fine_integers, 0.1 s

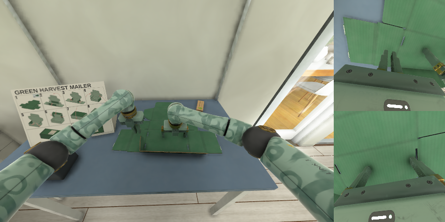R 591 -41 16, 20 0 -98, 0 -100 0, 109. L 585 160 60, 0 -11 -99, -4 -99 11, 10. Base. Head 0 39. Camera 184 0 524, 78 0 -63, 0 -100 0
59149,-4132,1634,31255,-55,3161,10939,58486,16007,6001,30299,-671,28,1019,0,0,0,-1,6800

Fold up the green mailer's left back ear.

58996,-4220,220,31277,29,2999,11000,64016,15801,5431,30674,-585,841,4019,-1,-1,3,-28,6815
